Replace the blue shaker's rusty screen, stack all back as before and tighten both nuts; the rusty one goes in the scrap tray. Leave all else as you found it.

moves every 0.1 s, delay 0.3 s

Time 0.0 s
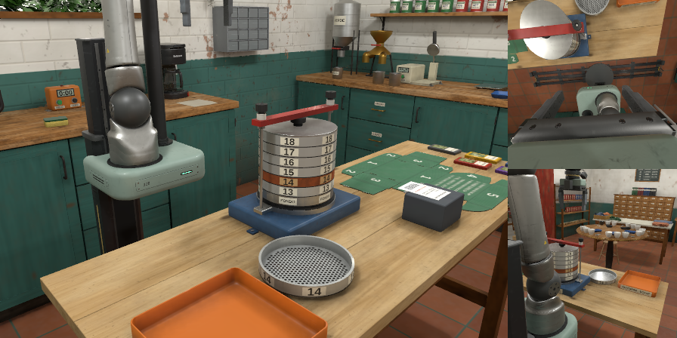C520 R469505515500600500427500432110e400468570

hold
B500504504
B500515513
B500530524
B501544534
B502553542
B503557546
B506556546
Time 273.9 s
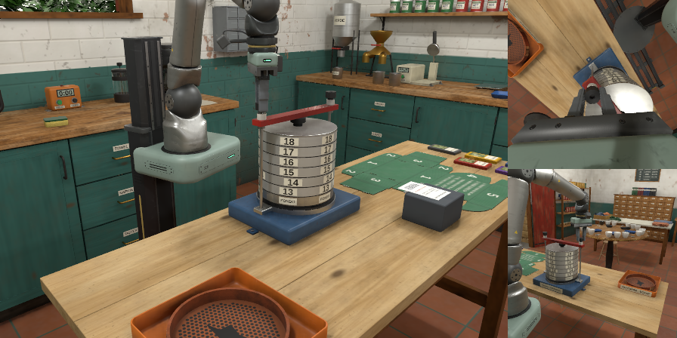C520 R500552494500600500491500600026e454470569

R499500500500512500500
hold
hold
R499500500500496500511
R499500500500489500500
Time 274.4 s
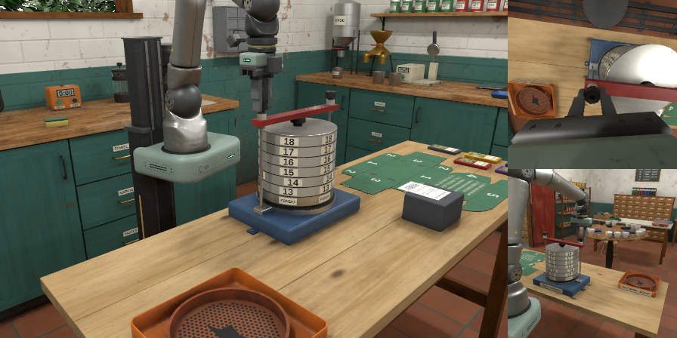C520 R500552494500600500559500581026e455470569

R499500500500470500500
R501500500501451500500
R501500500501443500500
R500501500500442500500
R500500500500441500500
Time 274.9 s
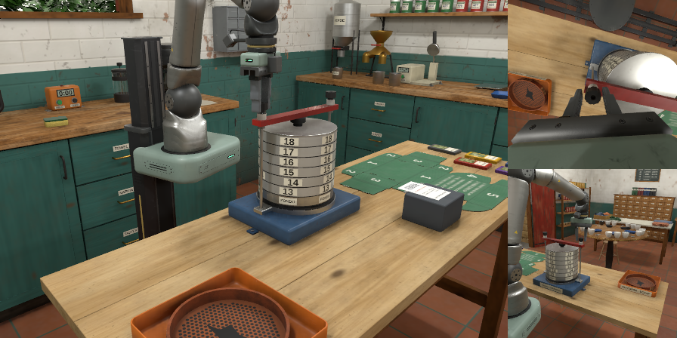C520 R500552494500600500539500592037e454470569

R500500500500441500500
R500500500500441500500
R499500500500441500500
R500500500500441500500
R500500500500442500500
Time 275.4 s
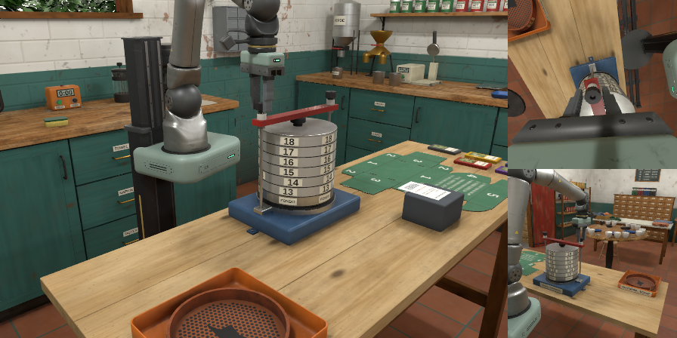C520 R500552494500600500435500576037e454470568

R500500500501442500500
R500500500501441500500
R501500500500441500500
R500500500500441500500
R500500500500441500500
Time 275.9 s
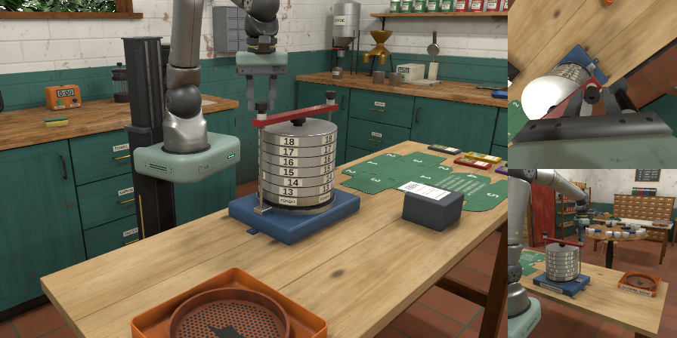C520 R500552494500600500403500475037e453470567

R500500500500442500500
R500500500500442500500
R500500500500441500500
R500500500500441500500
R500500500500441500500
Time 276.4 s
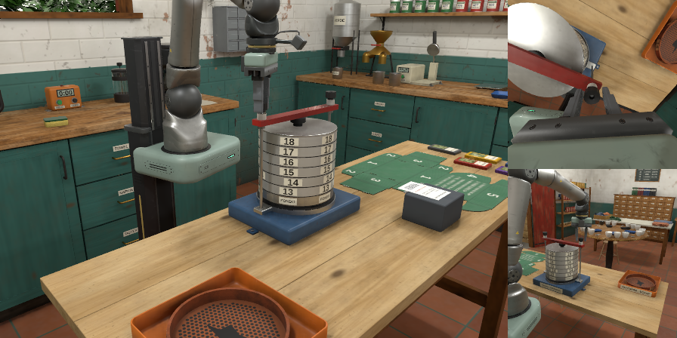C520 R500552494500600500480500402037e452470567

R500500500500441500500
R500500500500441500500
R500500500500442500500
R500500500500445500500
R500500500500463500500
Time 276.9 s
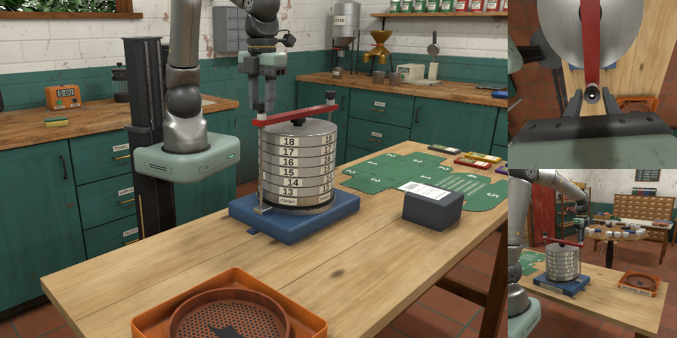C520 R500552494500600500580500440037e451470566

R500500500500483500463
R500500500500494500500
hold
hold
R500500500501504500500
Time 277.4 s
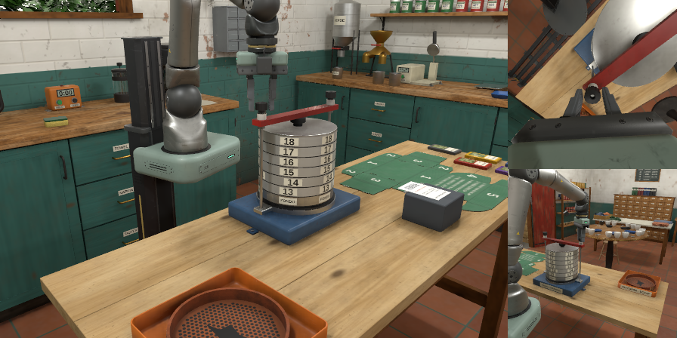C520 R500552494500600500599500515026e450470566

R500500500500523500500
R500500500500544500500
R500500500500554500500
R500500500500555500500
R500500500500555500500
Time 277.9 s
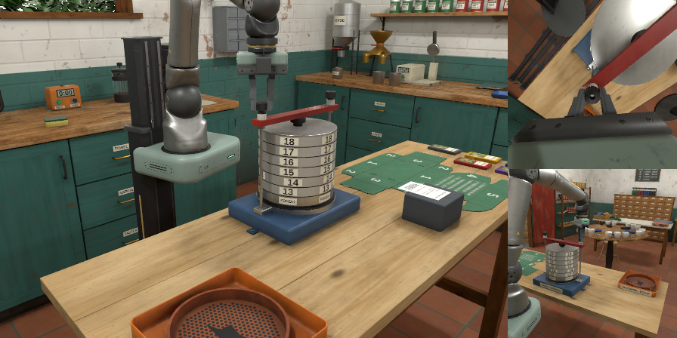C520 R500552494500600500600500501026e450470566

R500500500500556500500
R500500500500556500500e498500499
R500500500500555500500
R500500500500555500500
R500500500500555500500
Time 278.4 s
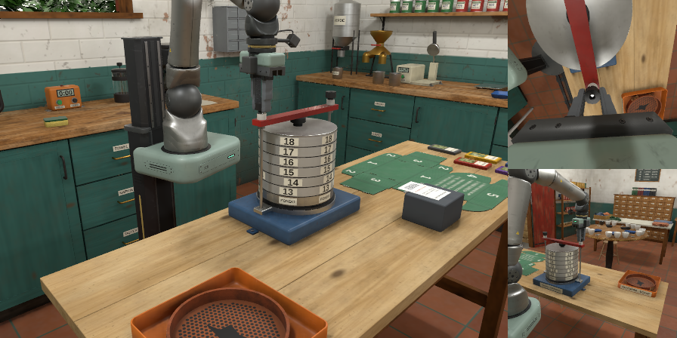C520 R500552494500600500551500414026e451470566

R500500499500556500500
R500500499500556500500
R500500499500555501500
R500500499500555501500
R500500499500556501500
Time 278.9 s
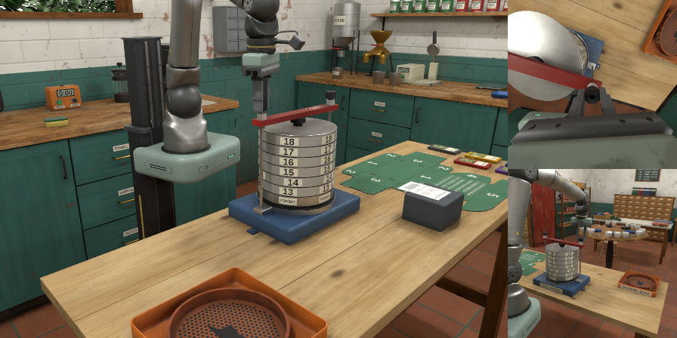C520 R500552494500600500450500413026e452470567

R500500499500556501500
R500500499500555501500
R500500499500555501500
R499500499500556501500
R499500499500556501500
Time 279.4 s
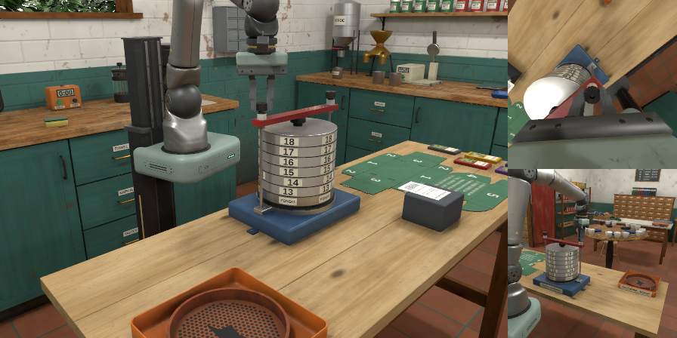C520 R500552494501600500400501500026e453470567

R499500499500555501500
R499500499501555501500
R499500499501556501500
R499500499500556500500
R499500500500555500500
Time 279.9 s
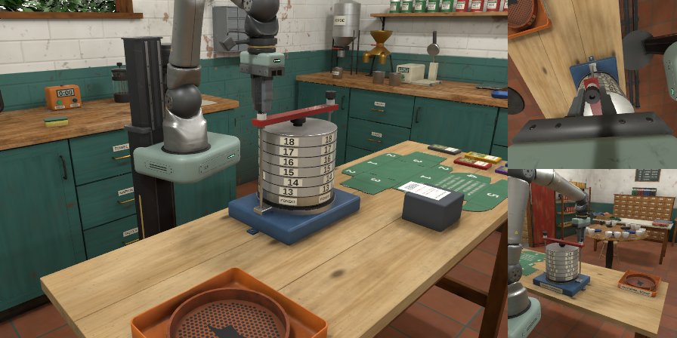C520 R500552494501600500451501587026e454470568

R499500500501551500500
R499500500501532500500
R499500500501511500500
R499500500501502500500
hold
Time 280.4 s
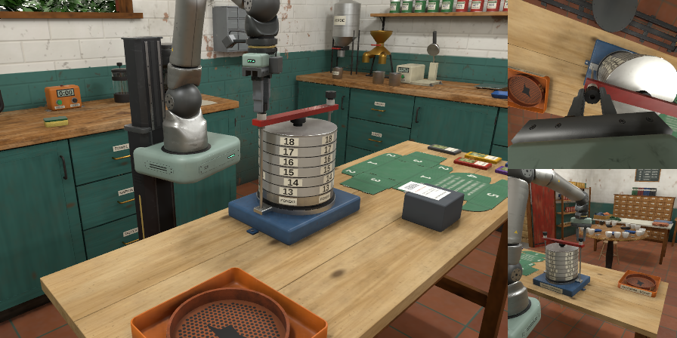C520 R500552494500600500550500587026e455470569

R499500500500499500511
R499500500500496500500
R500500500501490500500
R501500500501471500500
R500501500500451500500
